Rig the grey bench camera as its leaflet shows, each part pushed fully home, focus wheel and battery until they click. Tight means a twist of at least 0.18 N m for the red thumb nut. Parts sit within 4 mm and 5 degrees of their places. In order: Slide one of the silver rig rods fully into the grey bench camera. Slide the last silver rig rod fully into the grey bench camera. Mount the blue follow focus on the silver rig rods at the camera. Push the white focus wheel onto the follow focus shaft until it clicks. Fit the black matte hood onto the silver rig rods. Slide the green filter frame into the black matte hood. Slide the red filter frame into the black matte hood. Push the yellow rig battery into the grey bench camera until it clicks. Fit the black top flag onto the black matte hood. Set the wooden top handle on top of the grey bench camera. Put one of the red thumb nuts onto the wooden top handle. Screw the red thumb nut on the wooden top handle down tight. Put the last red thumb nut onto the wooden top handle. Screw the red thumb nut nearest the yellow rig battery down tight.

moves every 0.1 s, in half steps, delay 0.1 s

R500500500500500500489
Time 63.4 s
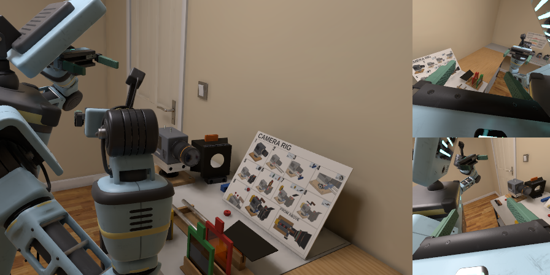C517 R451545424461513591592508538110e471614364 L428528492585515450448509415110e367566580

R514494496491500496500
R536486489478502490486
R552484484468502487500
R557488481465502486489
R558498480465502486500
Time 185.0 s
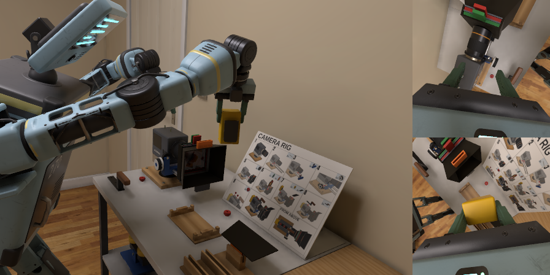C517 R519562505497596529599500510058e464540446 L463579573534594503428528436070e393549625

B487536533
B487537535
B486538536
B486538536
B486538536
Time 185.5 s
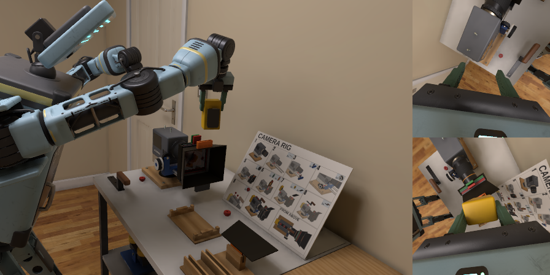C517 R505562543494596528597500523058e458540477 L441579603533594508438528427070e364549646

B486538536
B486538536
B486537535
B487536534
B488534532
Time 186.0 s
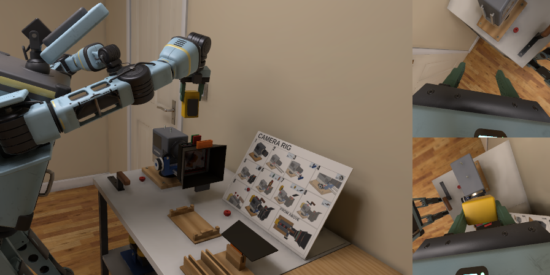C517 R485562580490596527593500536058e448540508 L413579631532594512448528419070e331549662

B488533531
B489531529
B490529527
B490526525
B491524522
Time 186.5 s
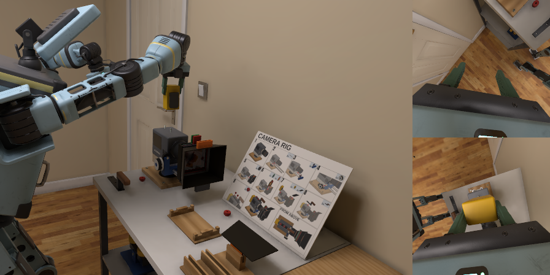C517 R464562609487596525588500547058e436540533 L387579651530594516458528414070e302549673

B493521520
B494518517
B495515514
B496512511
B497508508
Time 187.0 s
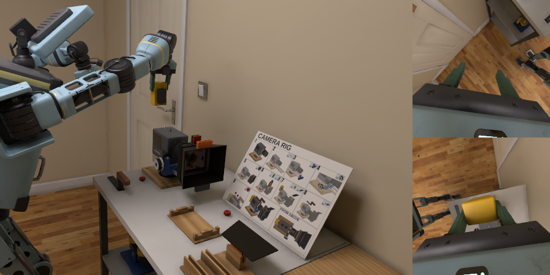C517 R450562625485596524585500553058e427540548 L369579662529594518464528411070e283549678

B498505505
hold
hold
R500504500
R497536502
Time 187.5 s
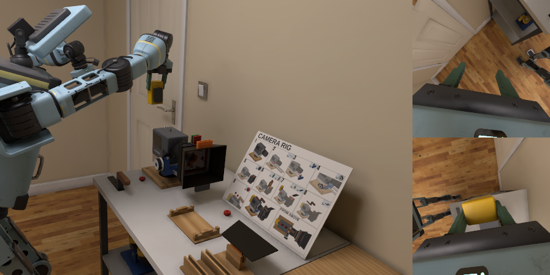C517 R446562629485596524584500554058e425540551 L365579664529594518466528410070e279549679

R492570505
R495588503
R502586499499500503500
R519576488499502503500
R532564480501504502500
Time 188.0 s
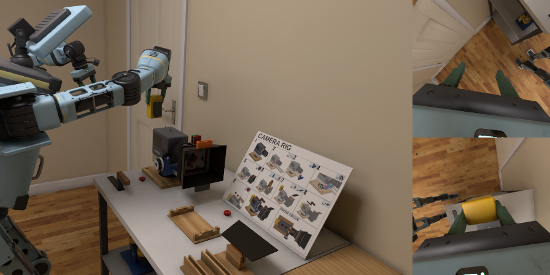C517 R446581630484596524584500554058e434552546 L366579664529594518466528410070e279549679

R537548465
R532534457500502500500
R521516466
R510502482
hold
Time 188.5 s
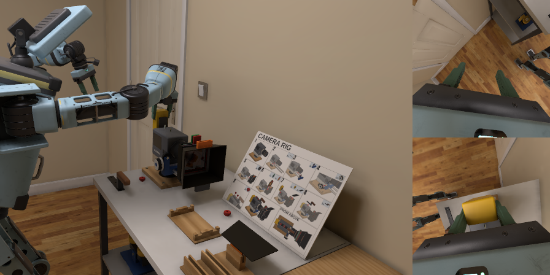C517 R454593622484596525585500552058e442560536 L366579664529594518466528410070e279549679

hold
hold
hold
hold
hold
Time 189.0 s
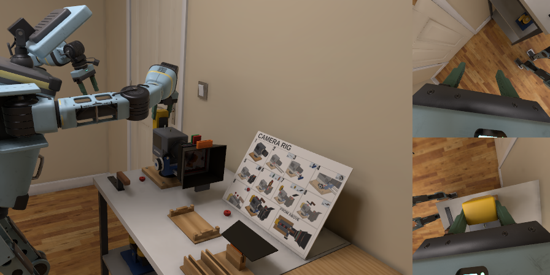C517 R454593622484595526585500553058e442560535 L365579665529594518466528410070e279549679

R497506492496500498500
R494516490
R497518492494498499500
R501514494
R502516496
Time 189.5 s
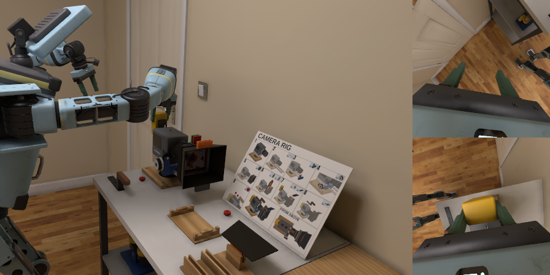C517 R453596621484596524585500553058e443562535 L365579664529594518466528410070e279549679

R504516495
hold
hold
hold
R504524495
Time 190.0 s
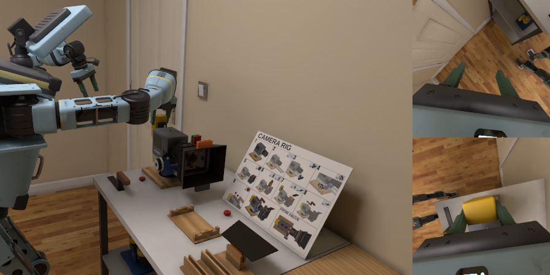C517 R453599621484596524585501553058e443564535 L365579665529594518466528410070e279549679

R504550495
R503560493
R503554493
R504540495
R504528495
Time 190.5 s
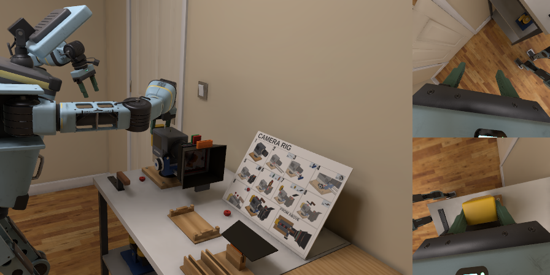C517 R453611621484596525585500553058e444570533 L365579665529594518466528410070e279549679

R503522493
R503526493
R504528495
hold
R503526493
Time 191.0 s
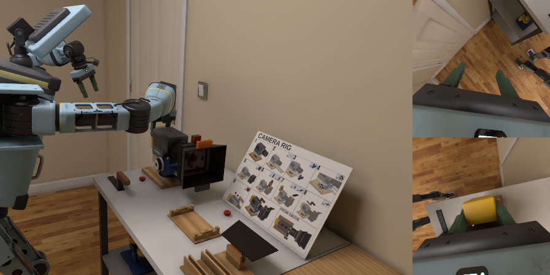C517 R453613621484596525585500553058e444571533 L365579664529594518466528410070e279548679

hold
R503524493
R503512493
R503500493
R503496493
R503492493
